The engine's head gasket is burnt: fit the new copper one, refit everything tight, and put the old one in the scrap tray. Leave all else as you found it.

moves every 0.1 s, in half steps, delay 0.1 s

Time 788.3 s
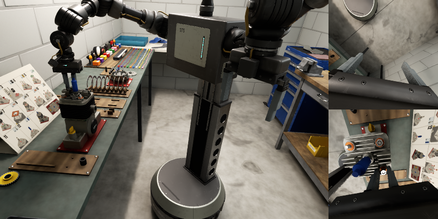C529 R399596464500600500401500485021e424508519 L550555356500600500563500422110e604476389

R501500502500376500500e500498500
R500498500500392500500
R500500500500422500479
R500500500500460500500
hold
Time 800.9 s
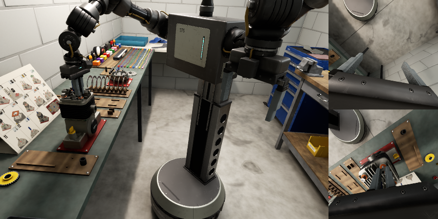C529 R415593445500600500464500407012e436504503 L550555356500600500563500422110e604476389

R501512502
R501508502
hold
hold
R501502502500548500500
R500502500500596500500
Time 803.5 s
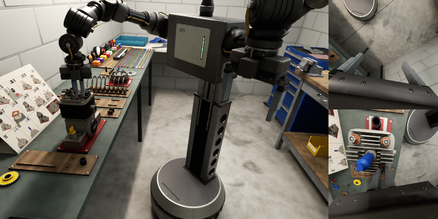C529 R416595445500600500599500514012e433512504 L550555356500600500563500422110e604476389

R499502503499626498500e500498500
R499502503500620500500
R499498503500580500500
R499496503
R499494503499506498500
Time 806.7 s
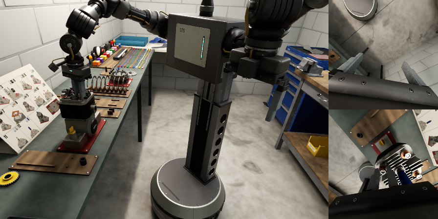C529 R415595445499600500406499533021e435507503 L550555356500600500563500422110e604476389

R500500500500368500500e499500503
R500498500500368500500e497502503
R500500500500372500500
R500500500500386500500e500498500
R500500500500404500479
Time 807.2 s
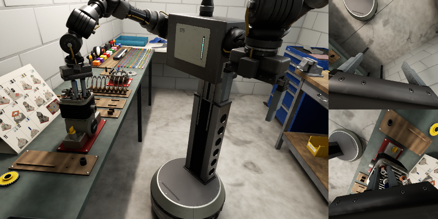C529 R415595445499600500428499430021e435507503 L550555356500600500563500422110e604476389

R501500502500440500500
hold
hold
R501500502500508500500
R501500502500548500500
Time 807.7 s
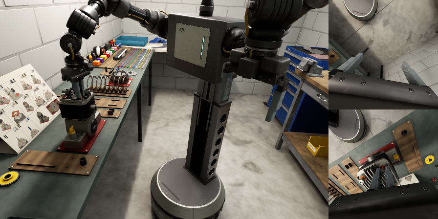C529 R415595445499600500467499406012e435506504 L550555356500600500563500422110e604476389

R501500502500594500500
R501500502499622498500
R500500500500628500500
R500500500500628500500e494518500
R500500500500628500500e498508501
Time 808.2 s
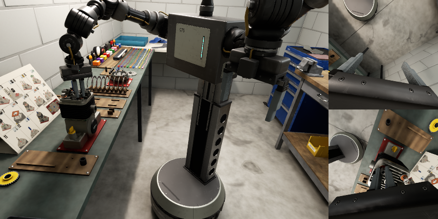C529 R415595445500600500412500453012e433511504 L550555356500600500563500422110e604476389

R500500500500628500500e500504500
R498500501500628500500e500502500
R498500501500628500500e502498499
R498500501500630500500e502496499
R498500501500628500500
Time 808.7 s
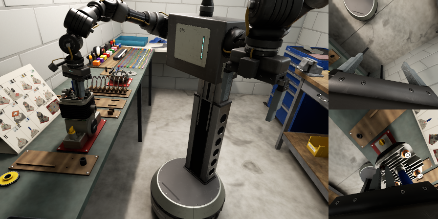C529 R416596445500600500417500556012e433512503 L550555356500600500563500422110e604476389

R498500501500628500500e499502498
R498500501500628500500e502496499
R498500501500628500500e504492499
R499500503500630500500e500498500
R499500503500628500500e498502501
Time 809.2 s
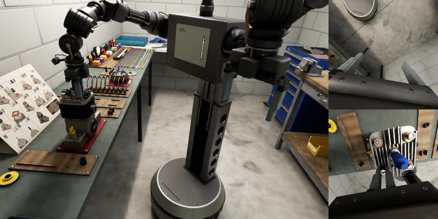C529 R416596445500600500512500599012e433512503 L550555356500600500563500422110e604476389

R499500503500628500500e498502501
R499500503500628500500e499502498
R499500503500630500500e500500500
R499500503502630499500e501500502
R499500503502628499500e501500502
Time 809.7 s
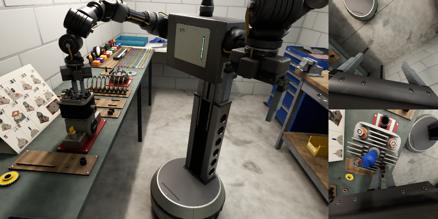C529 R416596445500600500594500535012e432512504 L550555356500600500563500422110e604476389

R499500504500628500500e498500501
R499500504500626500500e497502503
R499500504500620500500e498500501
R501500504499580498500
R501500504499536498500
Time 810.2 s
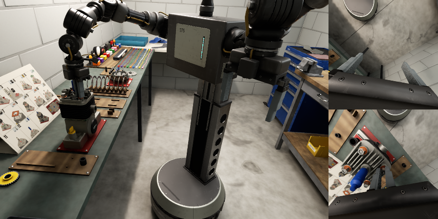C529 R415596445500600500576500435012e432512504 L550555356500600500563500422110e604476389

hold
hold
R501500504500498500510
R501500504500498500509
hold
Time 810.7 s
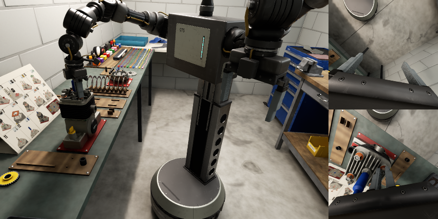C529 R415596445500600500565500424018e432512504 L550555356500600500563500422110e604476389

hold
R500500500500492500500
R500500500500450500500
R500498500500404500500e511478496
R500498500500376500500
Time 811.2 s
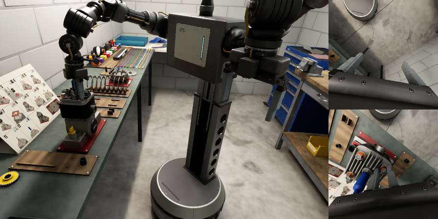C529 R415596445500600500579500439021e433511504 L550555356500600500563500422110e604476389

R500498500500370500500
R500500500500368500500e507490496
R500500500500368500500e501500497
R500500500500370500500e499504498
R501500502500370500500
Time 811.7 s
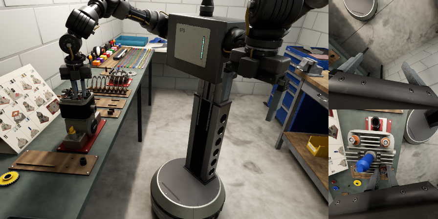C529 R416596445500600500594500534021e434508503 L550555356500600500563500422110e604476389

R501500502500368500500e502498499
R501498502500370500500e500502500
R500500500500368500500e498504501
R500500500500370500500e500500500
R500500500500368500500e499502503
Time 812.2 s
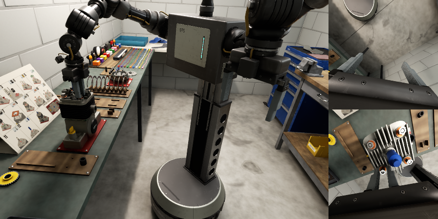C529 R416595445500600501511499599021e435508503 L550555356500600500563500422110e604476389

R500500500500368500500
R500500500498370501500e501494502
R500500500498368501500e497500503
R500498500500368500500e495506504
R498500501500368500500
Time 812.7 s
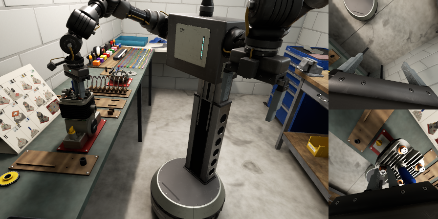C529 R416596445500600500415500553021e435507503 L550555356500600500563500422110e604476389

R498500501500368500500e501496502
R500500500500368500500e499500503
R502498499500370500500e497504503
R500500500500370500500e499502503
R501500502500384500500
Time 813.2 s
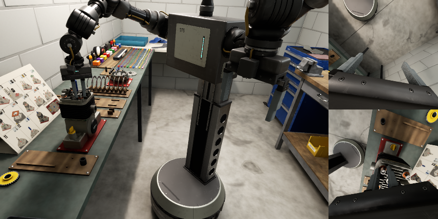C529 R415596445500600500415500447021e435507503 L550555356500600500563500422110e604476389

R501500502500404500479
R500498500500442500500
hold
R500500500500496500500
R501500502500508500500
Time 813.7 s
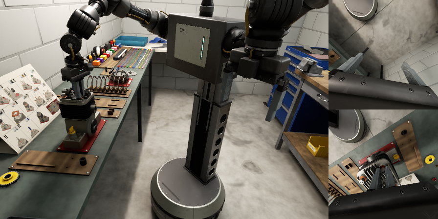C529 R415596445500600500467500406012e436505503 L550555356500600500563500422110e604476389

R501500502500548500500
R501500502500594500500
R501500502500620500500
R500500500500626500500
R500500500500628500500
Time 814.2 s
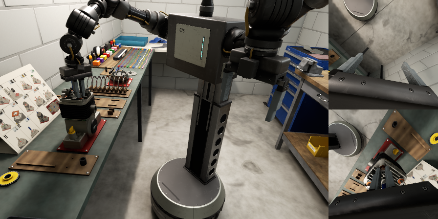C529 R415596445499600500425499434012e434508504 L550555356500600500563500422110e604476389

R500500500500630500500e494518500
R500500500500628500500e498506501
R498500501500630500500e501498502
R498500501500628500500e500500500
R498500501500628500500e500500500
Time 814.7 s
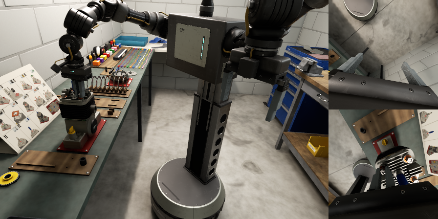C529 R416596445500600500407500537012e433512503 L550555356500600500563500422110e604476389

R498500501500626500500e500500500
R498500501500628500500e501498502
R498500501500628500500e500498500
R499500503500628500500e499500498
R499500503500628500500e499500498
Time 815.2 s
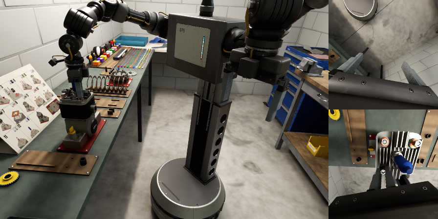C529 R416596445500600500490500599012e433512503 L550555356500600500563500422110e604476389

R499500503500628500500e500500500
R499500503500626500500e500498500
R499500503502626499500e500502500
R499500503502628499500e500502500
R499500503502628499500e500502500
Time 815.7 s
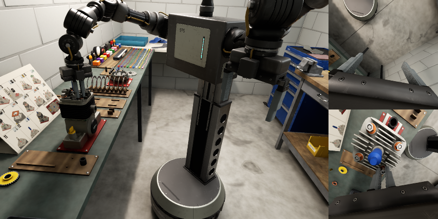C529 R416596445500600500583500555012e432512504 L550555356500600500563500422110e604476389

R499500503500628500500e500498500
R499500504500626500500e498500501
R499500504500626500500e498502501
R499500504500620500500
R501500504500582500500
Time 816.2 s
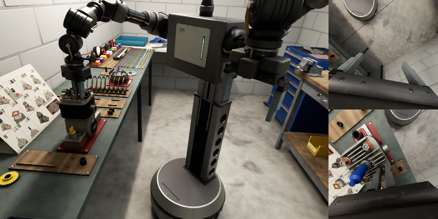C529 R415596445500600500588500452012e432512504 L550556356500600500563500422110e604476389

hold
R501500502499506498500
hold
hold
hold
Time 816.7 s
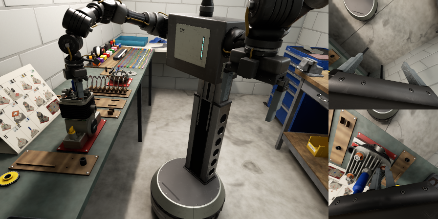C529 R415596445500600500565500424012e432514504 L550555356500600500563500422110e604476389

R501500504500500500510
R501500504500500500509
R501500502
hold
R499500498500472500500
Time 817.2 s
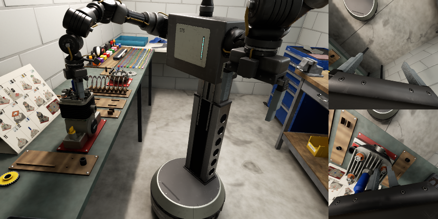C529 R415596446500600500565500424022e431514504 L550555356500600500563500422110e604476389

R500500500500424500500e509480495
R500500500500386500500
R501500502500372500500
R503500501500370500500
R500500500500368500500
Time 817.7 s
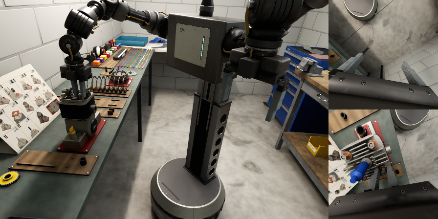C529 R416596445500600500599500489021e433510504 L550555356500600500563500422110e604476389

R500498500500368500500e506490498
R500500500500368500500e502498499
R500500500500368500500e498504501
R499500503500370500500e498504501
R500500500500370500500e499502503
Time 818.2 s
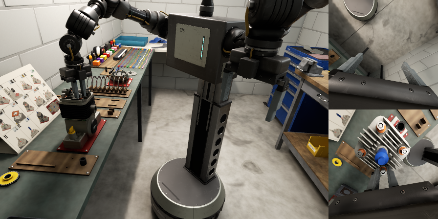C529 R416596445500600500553500585021e435508503 L550555356500600500563500422110e604476389

R500500500500370500500e500502500
R500500500500368500500
R500500500500368500500e501498502
R501500502500368500500e499500503
R500500500500370500500e497504503
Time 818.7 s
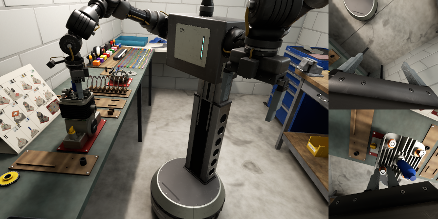C529 R416596445500600501447499585021e435507503 L550555356500600500563500422110e604476389

R498500501500368500500e499500503
R500500500500370500500e499500503
R501500502500370500500e499496504
R500498500500368500500e499500503
R500498500500368500500e499500503
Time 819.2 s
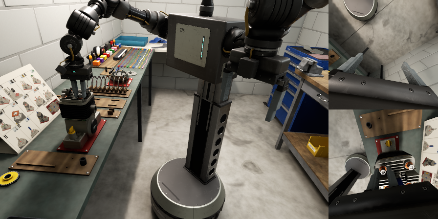C529 R415596445499600500401499490021e435508503 L550555356500600500563500422110e604476389

R500500500500368500500e501498502
R500500500500376500500e501496502
R500500500500390500500
R500498500499422498479
R501500502500460500500
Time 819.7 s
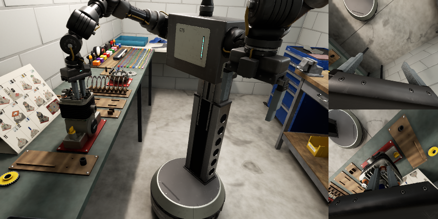C529 R415596445500600500457500410021e435507503 L550555356500600500563500422110e604476389

hold
hold
hold
hold
R503500501500528500500
R503500501500574500500
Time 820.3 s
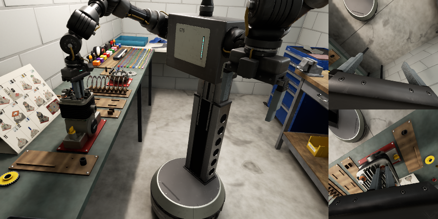C529 R415596445500600500466499406012e435506503 L550555356500600500563500422110e604476389

R501500502500612500500
R501500502499626498500
R500500500499628498500
R500500500500628500500e492520502
R500500500500628500500e497510499
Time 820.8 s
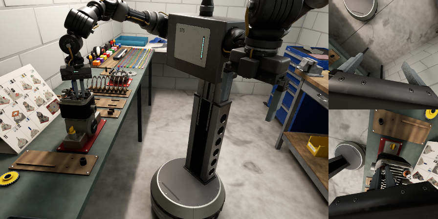C529 R415596445500600500404500473012e433511504 L550555356500600500563500422110e604476389

R500500500500628500500e500502500
R500500500500628500500e501500497
R498500501500628500500e502498499
R498500501500630500500e501498497
R498500501500630500500e501502496
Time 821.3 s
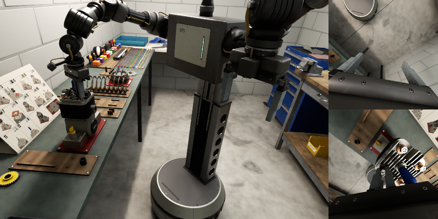C529 R416596445500600500431500572012e432512504 L550555356500600500563500422110e604476389

R498500501500628500500e501502496
R498500501500626500500e502498499
R496500501500628500500e502496499
R497500503500630500500
R497500503500630500500e498502501
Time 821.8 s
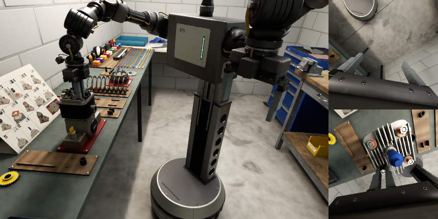C529 R416596445500600500532500595012e433512503 L551555356500600500563500422110e604476389

R497500503500628500500e502494499
R497500503500628500500e502496499
R499500503502628499500e500504500
R499500504500630500500e498502501
R499500504500630500500e499498503
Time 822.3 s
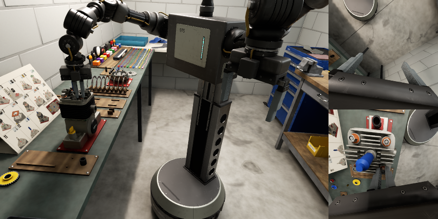C529 R416596445500600500599500515012e432512503 L550555356500600500563500422110e604476389

R499500504499628498500e497500503
R499500504499628498500e496504501
R499500504499602498500
R501500504500556500500
hold
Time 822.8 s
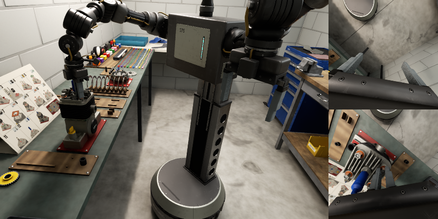C529 R415596445500600499567500426012e432513504 L550555356500600500563500422110e604476389

hold
hold
R501500504502500499510
R501500504502500499509
hold
hold
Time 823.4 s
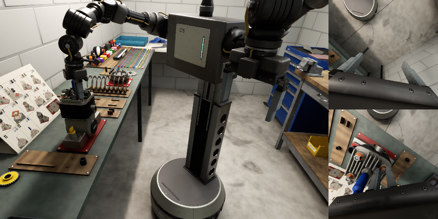C529 R415596445500600500565500424021e432514504 L550555356500600500563500422110e604476389

R501500502500472500500
R500500500500424500500
R500500500500386500500e510474499
R500500500500372500500
R501498502500370500500
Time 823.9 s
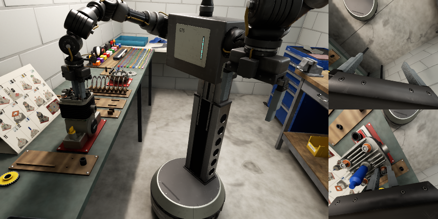C529 R415596445500600500595500468021e433511503 L550555356500600500563500422110e604476389

R501500502500368500500e506488498
R500500500500370500500e504496499
R500502500500368500500e500502500
R498500501500368500500e500500500
R500498500500368500500e500500500
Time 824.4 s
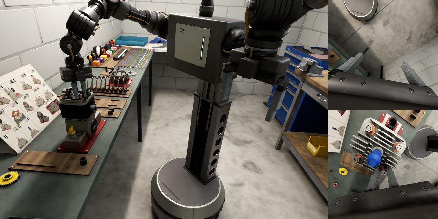C529 R416596445500600500570500571021e434508503 L550555356500600500563500422110e604476389

R500500500500368500500e499504498
R500500500500368500500
R500500500500370500500e502496499
R501498502500368500500e500498500
R500500500500368500500e497504503
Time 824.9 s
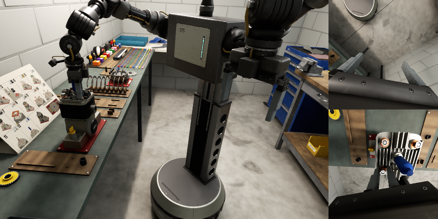C529 R415596445500600501467499594021e435507503 L550555356500600500563500422110e604476389

R500500500500368500500e499502503
R500500500500370500500e499500503
R500500500500368500500e499500503
R500498500500368500500e499498503
R501500502500368500500e499498503
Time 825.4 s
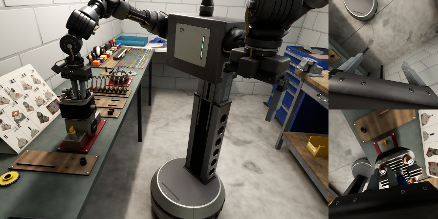C529 R415596445499600500401499511021e434508503 L550555356500600500563500422110e604476389

R498500501500368500500e499500503
R498500501500368500500e499500503
R500500500500376500500
R500500500500392500500
R503500501500422500479
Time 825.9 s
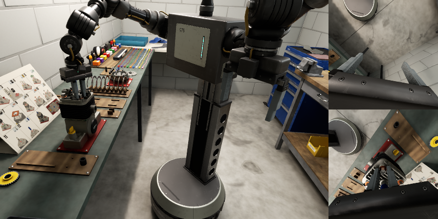C529 R415596445499600500444500417021e434507503 L550555356500600500563500422110e604476389

R502498499500460500500
hold
hold
R499500503
hold
R499500503500526500500
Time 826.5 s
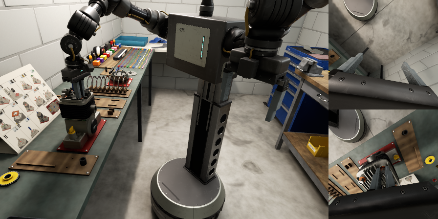C529 R416596445500600500467500406012e436505503 L550555356500600500563500422110e604476389

R499500503500574500500
R499500503500612500500
R499500503500626500500
R499500503500626500500
R499500503500626500500
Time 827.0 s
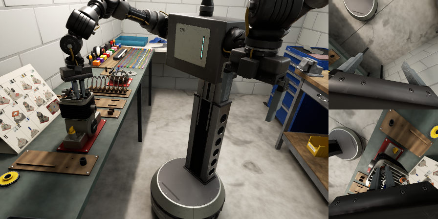C529 R416596445499600500417499443012e434509503 L550555356500600500563500422110e604476389

R499500503500628500500e494516502
R499500503500628500500e498506501
R499500503500628500500e501498502
R499500503500628500500e502496499
R499500503500628500500e500500500
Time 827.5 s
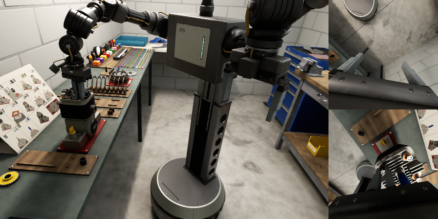C529 R416596445500600500411500546012e432512503 L550555356500600500563500422110e604476389

R499500503500628500500e500500500
R499500503500626500500e500500500
R499500503500628500500e500500500
R499500503500628500500e500500500
R499500503500628500500e499502498
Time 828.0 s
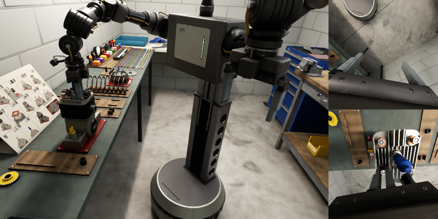C529 R416596445500600500500500600012e432512503 L550555356500600500563500422110e604476389

R499500503500628500500e500500500
R499500503500628500500e500498500
R499500503500628500500e500498500
R499500503500628500500e499500498
R499500503500626500500e500498500
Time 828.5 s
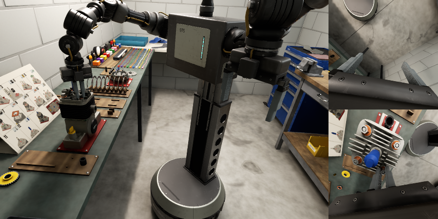C529 R416596445500600500589500546012e432513504 L550555356500600500563500422110e604476389

R499500503500628500500e500498500
R499500503500614500500
R499500503500590500500e498504501
R499500503499574498500e500498500
R499500503500566500500
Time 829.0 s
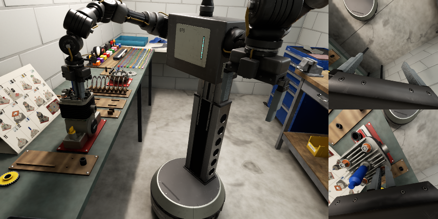C529 R416596445500600500588500453012e432513504 L550555356500600500563500422110e604476389

R498500501500552500500
R498500501500528500500
hold
R498500501500502500500
hold
